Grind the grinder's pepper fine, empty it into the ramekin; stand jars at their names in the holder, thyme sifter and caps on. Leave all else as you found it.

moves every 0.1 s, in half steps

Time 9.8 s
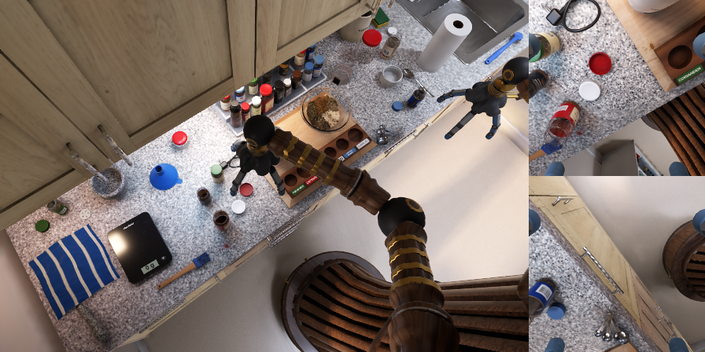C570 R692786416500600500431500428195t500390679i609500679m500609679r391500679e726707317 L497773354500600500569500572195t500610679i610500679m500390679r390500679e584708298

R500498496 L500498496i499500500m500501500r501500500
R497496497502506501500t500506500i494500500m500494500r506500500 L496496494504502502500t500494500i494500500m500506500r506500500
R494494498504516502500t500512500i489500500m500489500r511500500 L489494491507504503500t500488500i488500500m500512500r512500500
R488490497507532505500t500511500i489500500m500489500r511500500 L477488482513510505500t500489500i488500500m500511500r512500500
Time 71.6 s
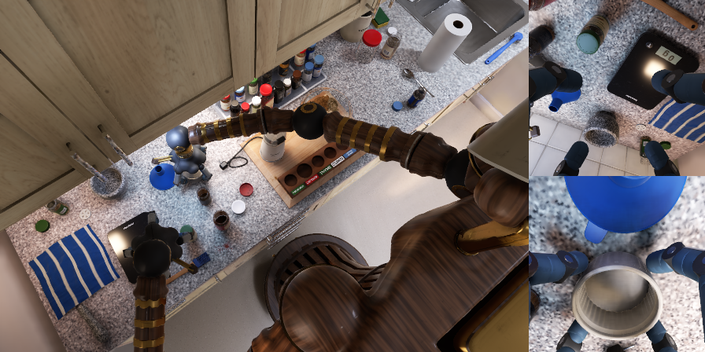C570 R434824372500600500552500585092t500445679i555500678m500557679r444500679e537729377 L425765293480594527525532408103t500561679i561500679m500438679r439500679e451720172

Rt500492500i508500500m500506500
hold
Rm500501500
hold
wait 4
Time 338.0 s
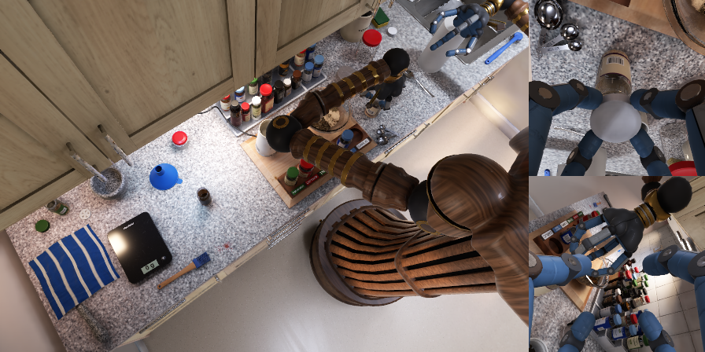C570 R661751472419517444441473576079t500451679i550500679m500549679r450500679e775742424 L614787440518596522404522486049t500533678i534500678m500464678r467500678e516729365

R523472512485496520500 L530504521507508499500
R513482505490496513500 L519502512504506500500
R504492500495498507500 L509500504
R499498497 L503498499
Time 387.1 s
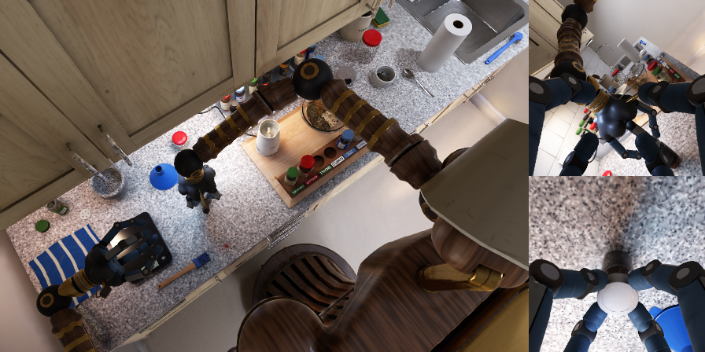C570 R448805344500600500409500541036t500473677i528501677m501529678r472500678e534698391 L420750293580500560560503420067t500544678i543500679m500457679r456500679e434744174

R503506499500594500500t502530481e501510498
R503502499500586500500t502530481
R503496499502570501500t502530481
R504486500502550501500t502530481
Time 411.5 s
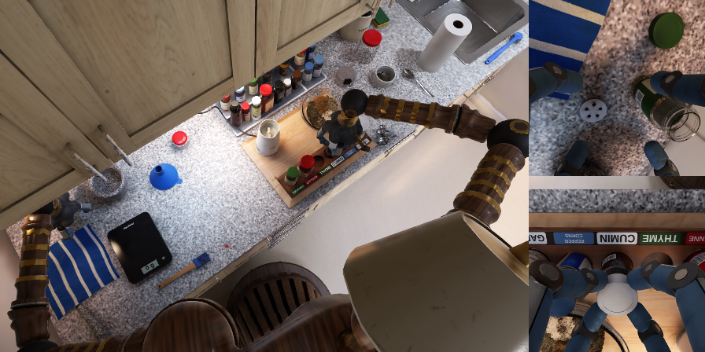C570 R570798391502600498401502515036t500473677i527501678m500529678r471500678e659697347 L327813324477597513406482471100t500560679i560500679m500440679r440500679e369734214

Rt500506497i491500496m499489495r509501496 L497500503
Rt500499500i500499500m501500500r499500500 L491504507
Rt500499500i501500500m500501500 L484508513
Rt500499500i501500500m500501500r499500500 L474510515
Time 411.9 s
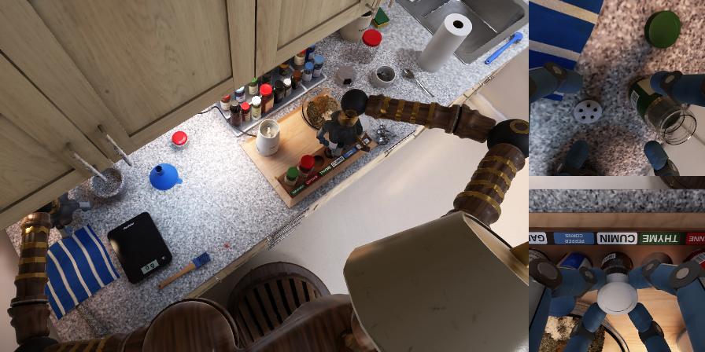C570 R570798391502600499401502515041t500471678i529501679m500532679r469500679e659697347 L325814326477597513406482471100t500560679i560500679m500440679r440500679e369734217

Rt500498499i502500499m500501499r499500499 L469510517
Rt500494499i507500499m500505499r494500499 L468510519e492492538
R503496499t500492501i509499500m500508500r492500500 L470510515
R503490499i507499501m500505501r494500501 L476508511
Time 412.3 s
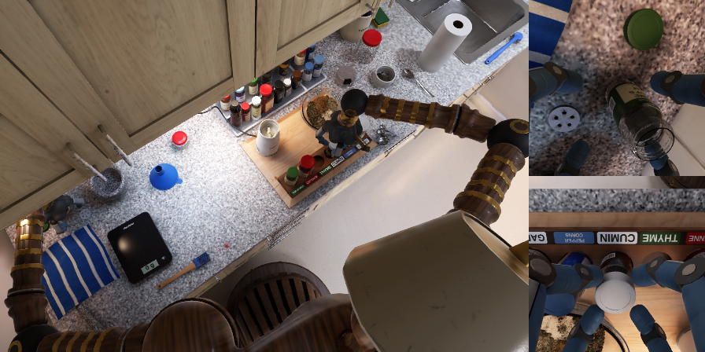C570 R570797391502600499401502515051t500465678i535501678m500536678r464500678e659697347 L318817330478597512406482471100t500560679i560500679m500440679r440500679e368732224

R503476497i503499501 L481504509
R503466497 L485502509
R503468497t500499500 L490502504
R501476498 L493502501
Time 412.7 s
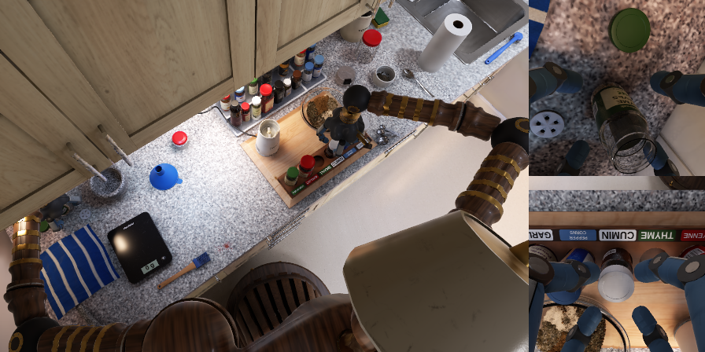C570 R570792391502600499401502515056t500462679i538500679m500538679r461500679e659694347 L314819332478597512406482471100t500560679i560500679m500440679r440500679e368732227

R501488498
L502498501
Lt500499500m500501500
L503496499t500495500i495500500m500505500r505500500
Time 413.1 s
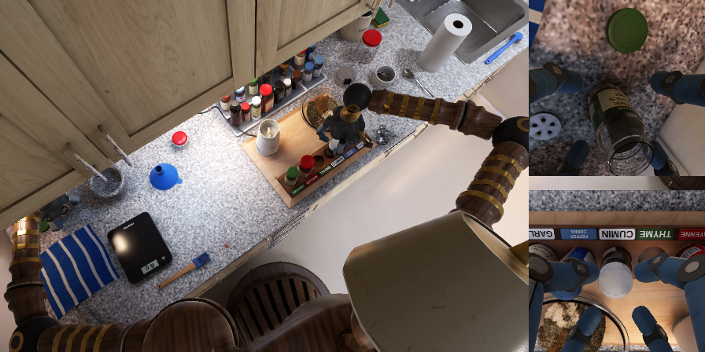C570 R570790391502600499401502515057t500462679i538500679m500538679r461500679e659693347 L313819333477597513406482471100t500560679i560500679m500440679r440500679e368733228

hold
Lt500495500i495500500m500505500r505500500
Lt500495500i495500500m500505500r505500500
Lt500495500i495500500m500505500r505500500
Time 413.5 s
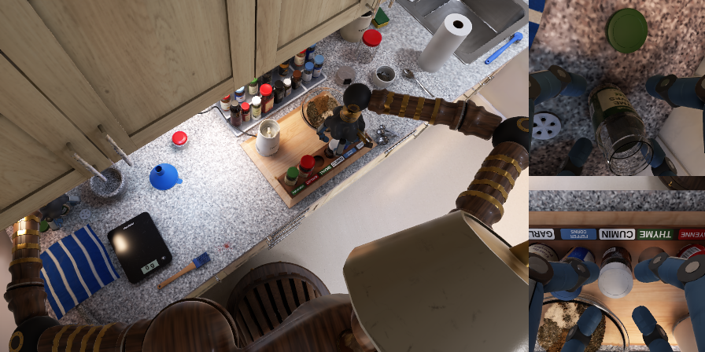C570 R570790391502600499401502515057t500462679i538500679m500538679r461500679e659693347 L313819333477597513406482471087t500553679i554500679m500446679r446500679e368733228

Lt500495500i495500500m500505500r505500500
Lt500495500i495500500m500505500r505500500
Lt500495500i495500500m500505500r505500500
Lt500495500i495500500m500505500r505500500
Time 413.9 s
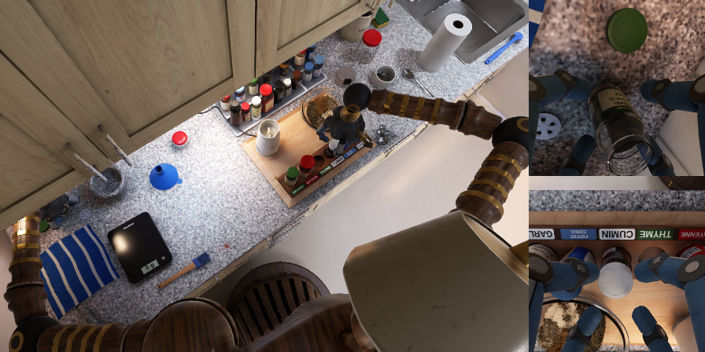C570 R570790391502600499401502515057t500462679i538500679m500538679r461500679e659694347 L313819333477597513406482471076t500547679i549500679m500452679r451500679e368733228

Lt500495500i496500500m500505500r505500500
Lt500495500i496500500m500505500r505500500
Lt500495500i496500500m500505500r505500500
Lt500495500i496500500m500505500r505500500
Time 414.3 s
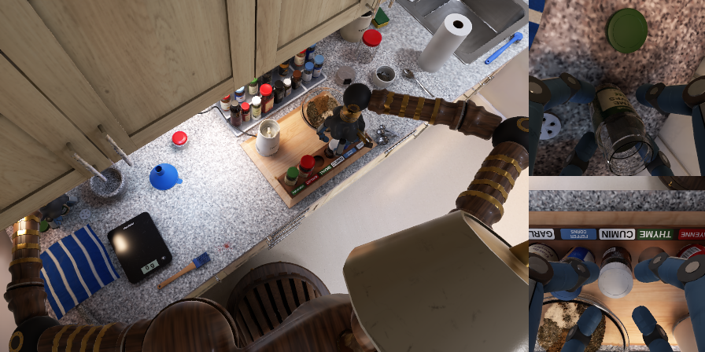C570 R570790391502600499401502515057t500462679i538500679m500538679r461500679e659693347 L313819333477597513406482471062t500540679i543500679m500458679r458500679e368733228

Lt500495500i496500500m500505500r505500500
Lt500495500i496500500m500505500r505500500
Lt500495500i496500500m500505500r505500500
Lt500495500i496500500m500505500r505500500
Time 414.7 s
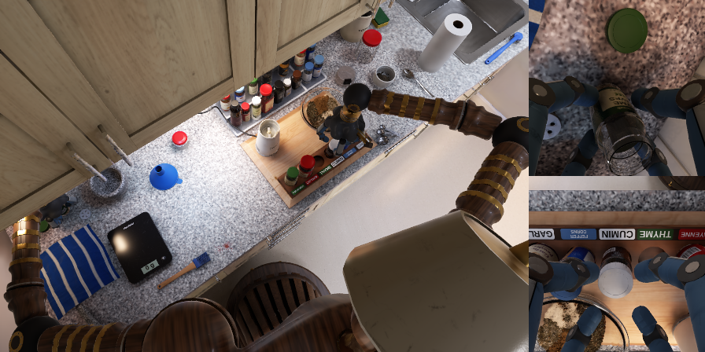C570 R570790391502600499401502515057t500462679i538500679m500538679r461500679e659693347 L313819333477597513406482471050t500533679i538500679m500464679r464500679e368733228

Lt500495500i496500500m500505500r505500500
Lt500495500i495500500m500505500r505500500
Lt500500499i495500500m500501500r505500500
Lt500501499i495500500m500500499r505500500
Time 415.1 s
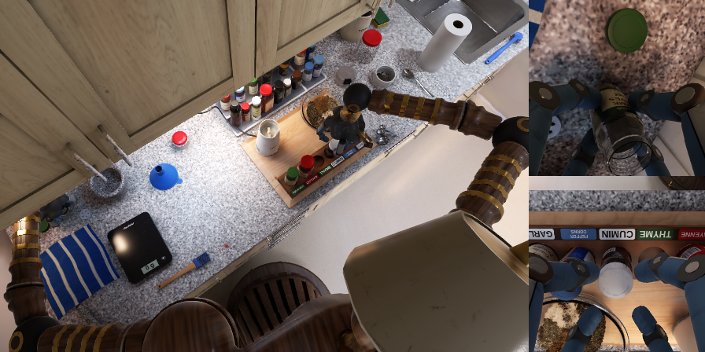C570 R570790391502600499401502515057t500462679i538500679m500538679r461500679e659693347 L313819333477597513406482471044t500530679i534500679m500467680r469500679e368732228

Li501500500r505500500
Lt500499500i498500499m500503499r501500499
Lt500493497i489500495m500512495r510500495
Lt500487494i480500491m500520491r518500490
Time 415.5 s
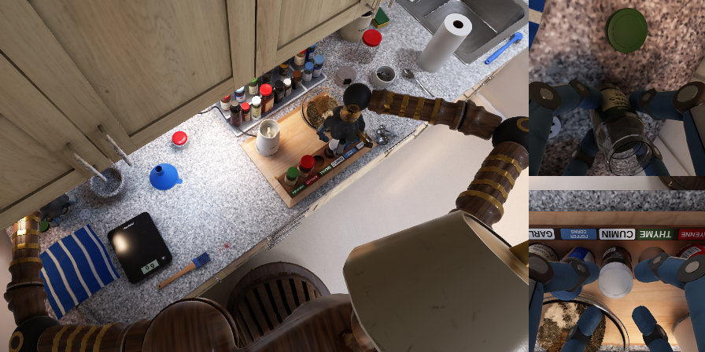C570 R570790391502600499401502515057t500462679i538500679m500538679r461500679e659694347 L313819333477597513406482471043t500531679i533500679m500468679r472500679e368733228

Lt500484492i475500488m500525488r523500488
Lm500523489
hold
Lm501523489r521500489
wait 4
L501494498
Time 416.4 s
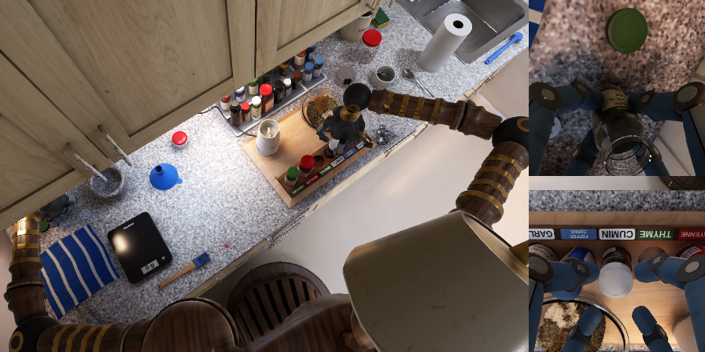C570 R570790391502600499401502515057t500462679i538500679m500538679r461500679e659693347 L313819333477597513406482471041t500529678i532501678m500469678r473500678e368733228

hold
hold
R503498499 L503496497
R503492499 L503492497
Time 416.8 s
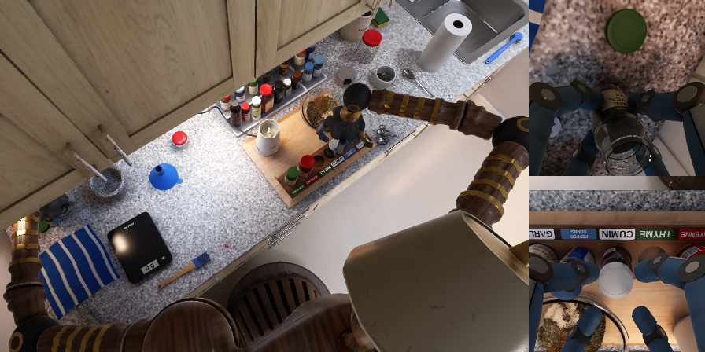C570 R570790391502600499401502515057t500462679i538500679m500538679r461500679e659693347 L313818332477597513406482471041t500529678i532501678m500469678r473500678e368732228

R503486497t500497500i503500500m500503500r497500500 L503486497
R501478494498500504500t500495500i505500500m500505500r495500500 L509476495
R498472490498500510500 L518470493i476499488r520501490
R494470484496500516500e518500484 L537468485
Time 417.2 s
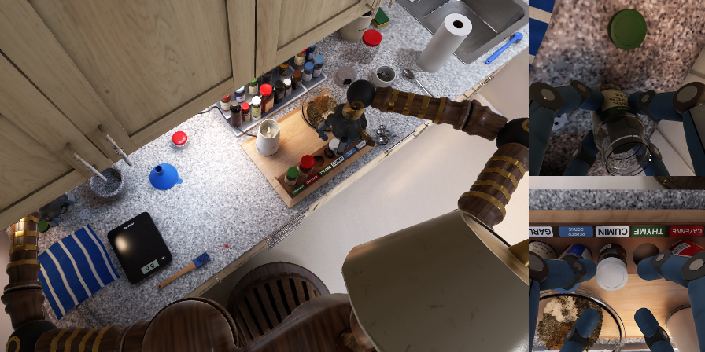C570 R569785390498600497401498515066t500457679i543500679m500543679r457500679e661692345 L316814332477597513406482471041t500529678i532500678m500469678r473500678e367731225

R488470477492500523500e526510474 L557470479
R484472476493500527500 L576476474
R485476474493502532500 L590484473498502499500
R483478473493502532500 L596488474498504499500e509508465
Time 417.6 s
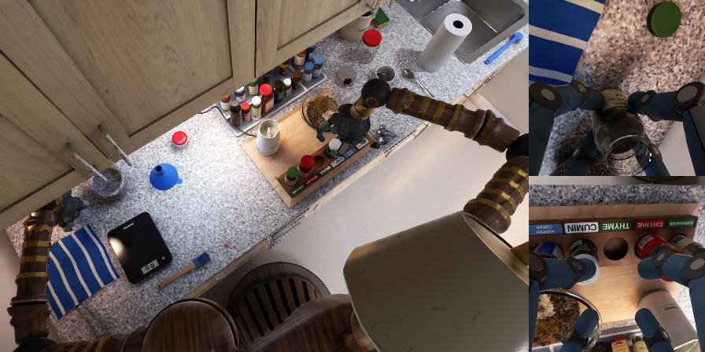C570 R564779384477597492404479516067t500457679i543500679m500543679r457500679e669697338 L332809326477596513406481472041t500529678i532500678m499469678r473500678e369732216

R483478473491500531500 L597488476e507506468
R481478472491500531500 L597488481499504497500
R481478472491500531500 L598492485499506497500
R481476472491500531500e521550457 L599492488499506497500
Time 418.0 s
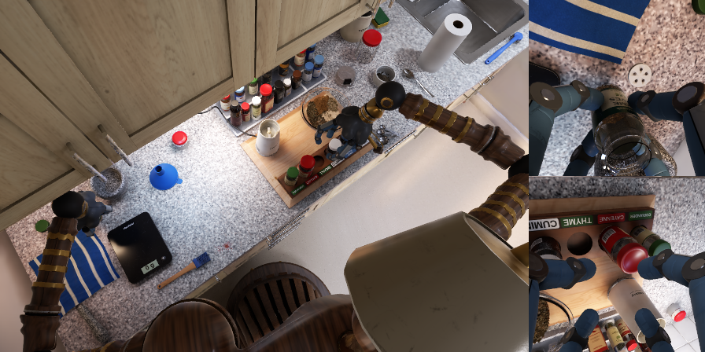C570 R560775379458590487410461518067t500457679i543500679m500543679r457500679e675707328 L350807323477596514405481474041t500529678i532500678m499469678r473500678e371734209

R481478472490502533500e516552457 L599494488499506497500
R481478472490502533500 L597494491501508498500
R481478472493500532500 L596496493500508500500
R479478472493500532500 L598498494498510499500
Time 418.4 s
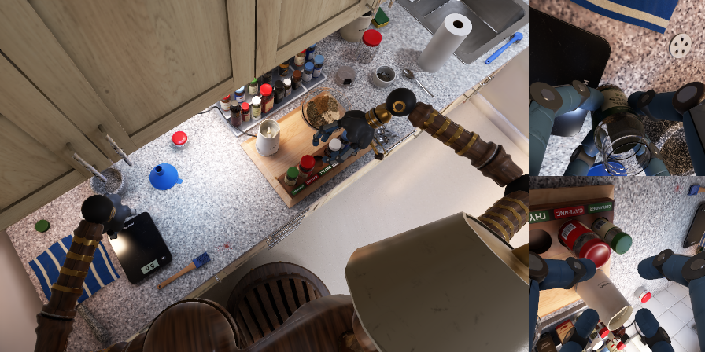C570 R554769373436575482423440522067t500457679i543500679m500543679r457500679e678718318 L374806321478596515404481480041t500529678i532500678m499469678r473500678e373738207

R479478472491500531500 L597500496499510497500
R479478472491500531500e496560459 L595502497499510497500
R479478472491500531500e493560460 L595504497500510500500
R479478472491500531500e487566460 L596506495500510500500
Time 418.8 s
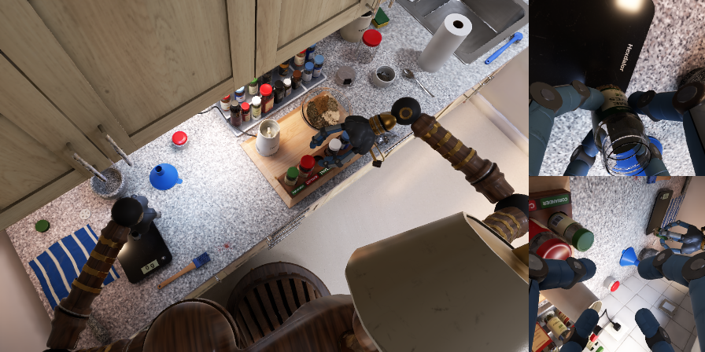C570 R549763367421557478439425526067t500457679i543500679m500543679r457500679e677731309 L395807320479596517403481488041t500529678i532500678m499469678r473500678e375742210

R479478472491500531500e483568458 L596506495499510497500m502523488r519500491
R479478472491502531500e481564457 L595508497499510497500
R479480472491502531500e477564458 L596510495500508500500
R478480469493500532500e472564460 L596510495500506500500
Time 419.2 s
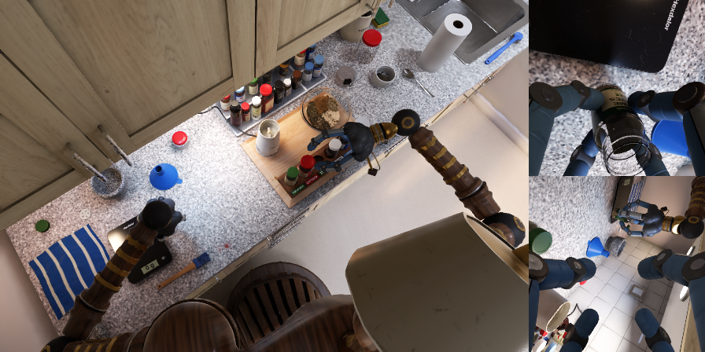C570 R544758361410536476458415532067t500457679i543500679m500543679r457500679e673746299 L416809320480596518402481494041t500529678i532500678m500469678r473500678e377747216

R478480469493500532500e467564460 L593510496498506499500
R478478471491500531500e463564460 L587514496
R477478473491500531500e460560461 L576520495
R479480474492500529500 L556524496501500498500
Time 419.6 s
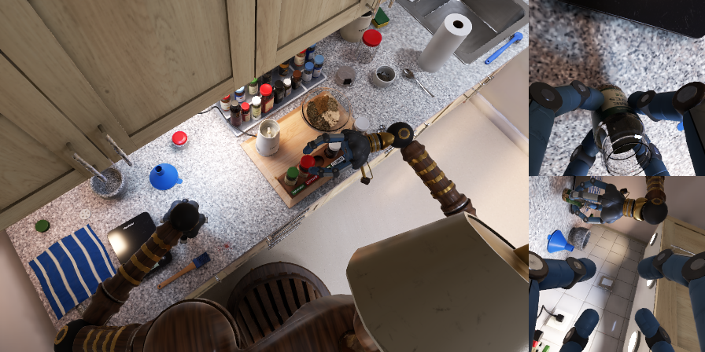C570 R539753356404515475476410536067t500457679i543500679m500543679r457500679e666759289 L432812319481597518402481496041t500529678i532500678m500469678r473500678e382755225

R482484477494500524500 L534524497
R486488481495500517500 L515522496
R492492488497500512500 L505520498
R496496494 L501514498
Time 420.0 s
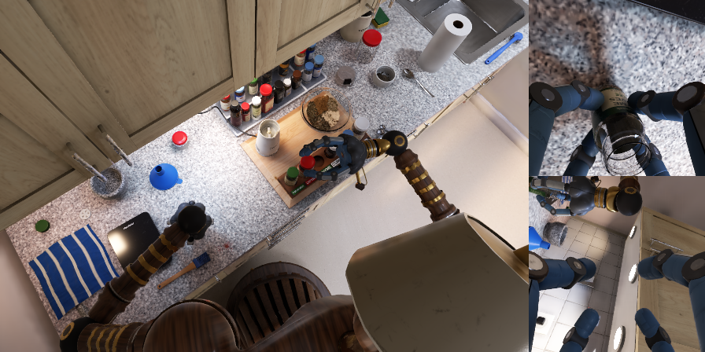C570 R536750352403500475490409540067t500457679i543500679m500543679r457500679e660767283 L437818319482597518402482496041t500529678i532500678m500469678r473500678e384757227

hold
L499500497
L501500498t500488495i481499492m501518492r514501494
Lt500496498i493500497m500506497r505500498
Lt500501500i501500500m500499500r499500500
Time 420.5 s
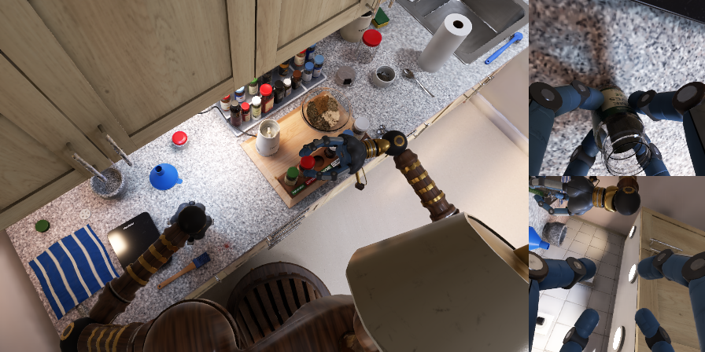C570 R536750352403500475489409540067t500457679i543500679m500543679r457500679e660767283 L437818319482597518402482496042t500530678i533500679m499468679r472500678e384757226

Lt500501500i501500500m500499500
Lt500502500i502500500m500499500r499500500
Lt500502500m500498500r498500500
Lt500506500i505500500m500495500r492500500
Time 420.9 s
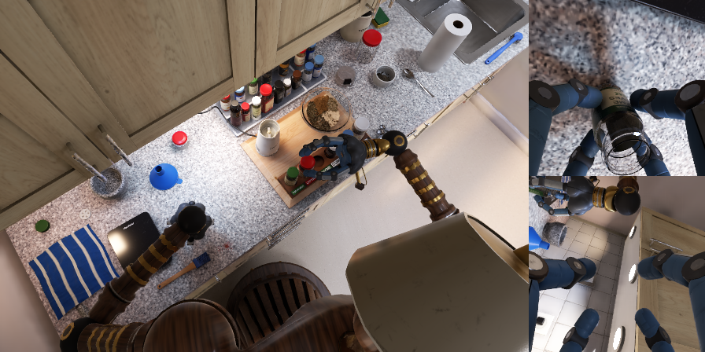C570 R536750352403500475489409540067t500457679i543500679m500543679r457500679e660767283 L437818319482597518402482496048t500533678i535500679m499466679r470500678e384757226

Lt500511500i510500500m500489500r486500500
Lt500513500i512500500m501488500r485500500
Li508500500r489500500
hold
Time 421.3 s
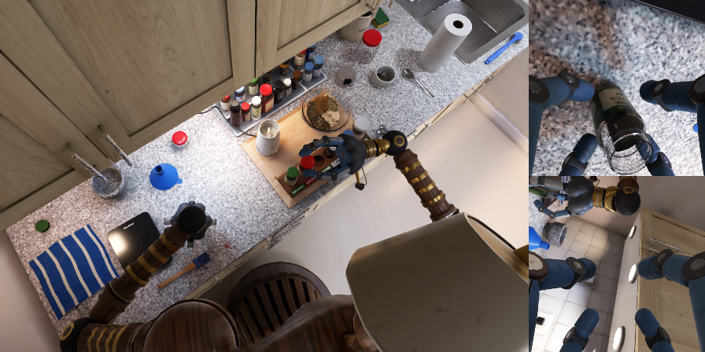C570 R536750352403500475489409540067t500457679i543500679m500543679r457500679e660767283 L437818319482597518402482496073t500546678i546500679m500454679r455500678e384757226

Lm500498500
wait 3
R500498496
R498498495 L498500499
L496500498
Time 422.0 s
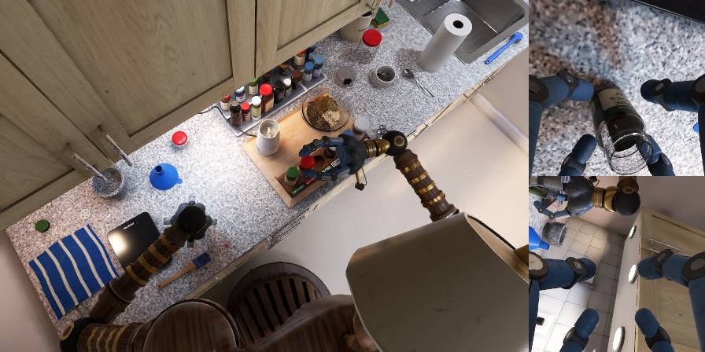C570 R536750352403500475489409540067t500457679i543500679m500543679r457500679e660767283 L437818319482597518402482496075t500547678i547500679m500453679r453500678e384757226

L499500497
hold
hold
L502490496
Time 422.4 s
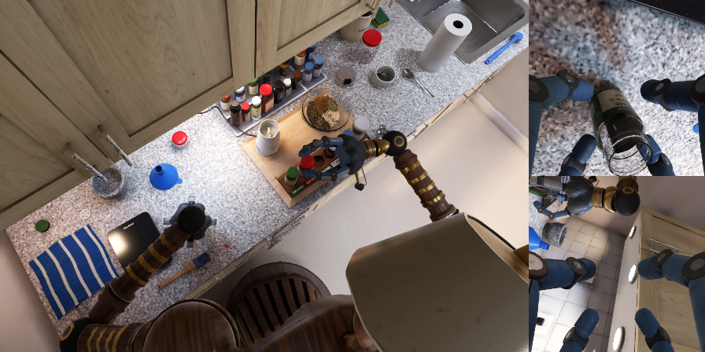C570 R536750352403500475489409540067t500457679i543500679m500543679r457500679e660767283 L437818319482597518402482496075t500547678i547500679m500453679r453500678e384757226

L502480496
L502466494
L503454493e500502511
L501442494e489488515
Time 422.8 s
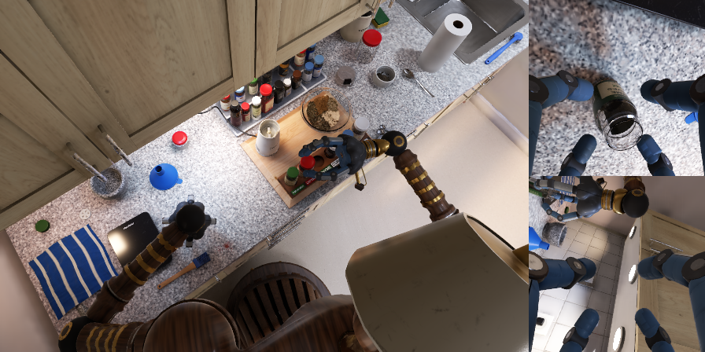C570 R536750352403500475489409540067t500457679i543500679m500543679r457500679e660767283 L437810318482597518402482496075t500547678i547500679m500453679r453500678e383757227

L492438494501498498500t500498500i497500500m500503500r502500500e463452526
L474438495500496496500t500496500i495500500m500505500r504500500e442420519
L453444497498496490500i495500500m500505500e449424493
L430456501497498488500t500496501i495500500m500505500r504500501
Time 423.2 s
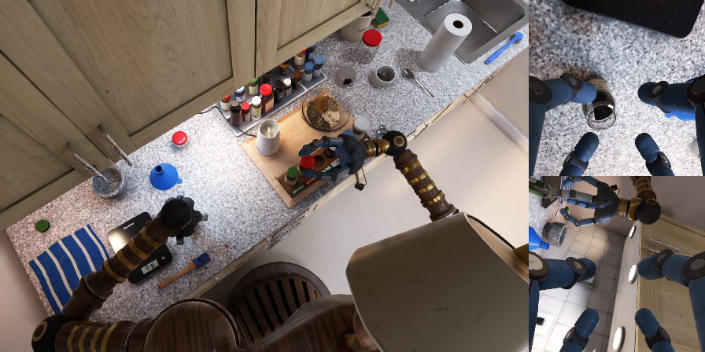C570 R536750352403500475489409540067t500457679i543500679m500543679r457500679e660767283 L430797318486598517401487494066t500543678i542500679m500458679r457500678e373743229

L417470501496498485500t500496500i495500500m500505500r504500500
L410490503496502485500t500496500r505500500
L407508504495506487500t500496499i494500498m500506498r506500498
L409524505491510490500t500498500i499500500m500501500r502500500
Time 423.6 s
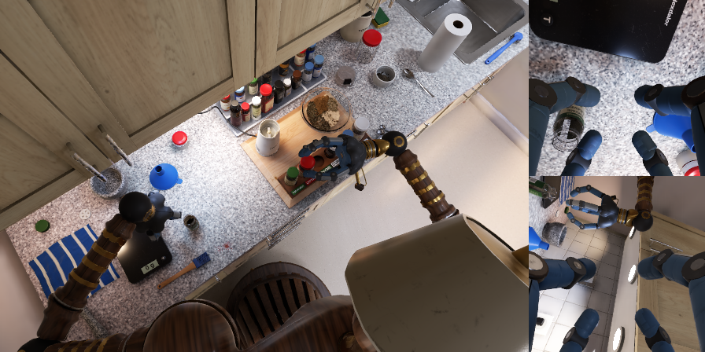C570 R536750352403500475489409540067t500457679i543500679m500543679r457500679e660768283 L411797319497599513400497497055t500538678i537500678m500463678r462500678e370735217

L412534504492514494500t500496499i494500498m500506498r505500498
L411540499493516497500t500500501i502500501m500498501r499500501
L410542497493518497500
L410538492494520499500
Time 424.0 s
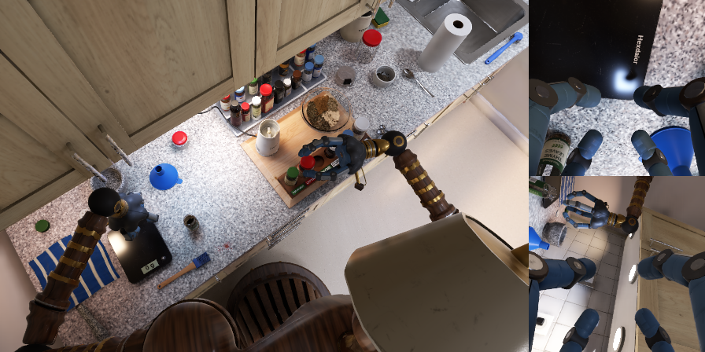C570 R536750352403500475489409540067t500457679i543500679m500543679r457500679e660768283 L391806319502600506401501510056t500538679i537500679m500463679r462500679e368730213

L408532491495520502500
L406526490495520502500
L406520490495518502500
L405512492497516503500
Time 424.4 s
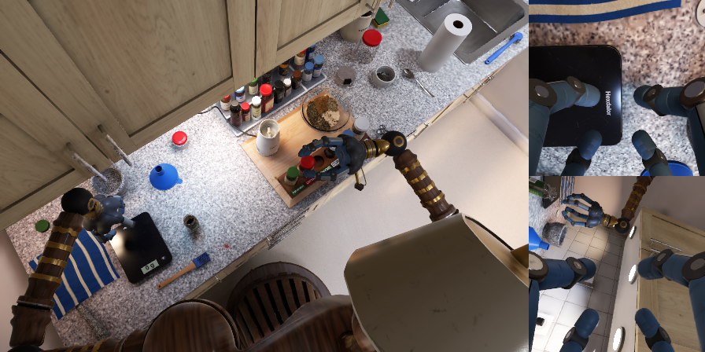C570 R536750352403500475489409540067t500457679i543500679m500543679r457500679e660768283 L370812317502600501403502525057t500538679i538500679m500462679r462500679e366725213

L408508496499514502500
L407504499499512502500
L405504508498510504500
L411506521500506504500
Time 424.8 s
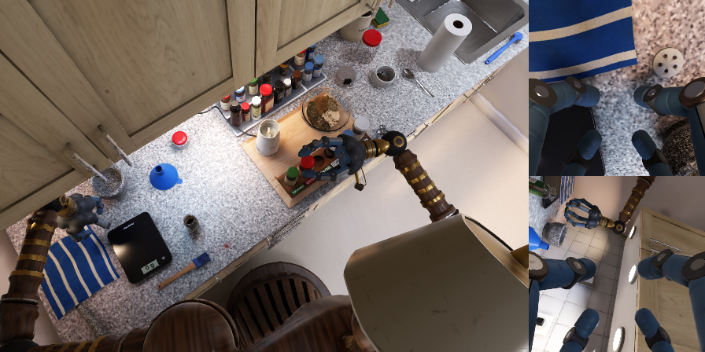C570 R536750352403500475489409540067t500457679i543500679m500543679r457500679e660767283 L349813318501600500406501533057t500538679i538500679m500462679r462500679e364722216

L421512532e499512549
L436518538
L453520539499498502500
L471516533
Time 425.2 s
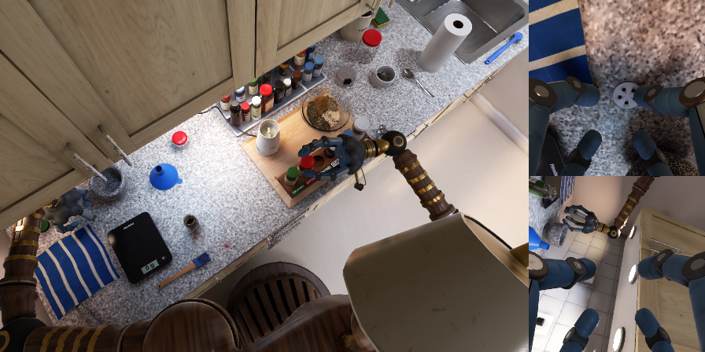C570 R535750352403500475489409540067t500457679i543500679m500543679r457500679e660767283 L335818326502600500406502533057t500538679i538500679m500462679r462500679e364724228

L486510522501498503500
L496504509
hold
hold
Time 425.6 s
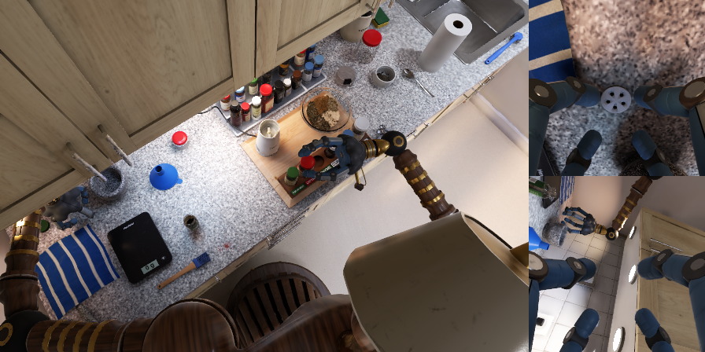C570 R536750352403500475489409540067t500457679i543500679m500543679r457500679e660767283 L334819329501600500405501532057t500538679i538500679m500462679r462500679e364725231

hold
hold
hold
L504496500
hold
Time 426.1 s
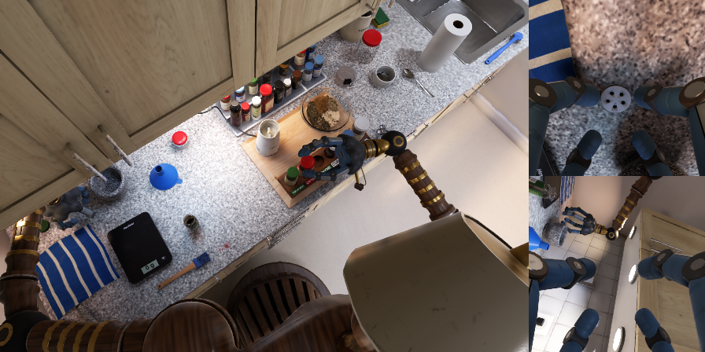C570 R536750352403500475489409540067t500457679i543500679m500543679r457500679e660767283 L334819329500600500405500532057t500538679i538500679m500462679r462500679e364725231

hold
hold
L503504499
L503512499
L503522497
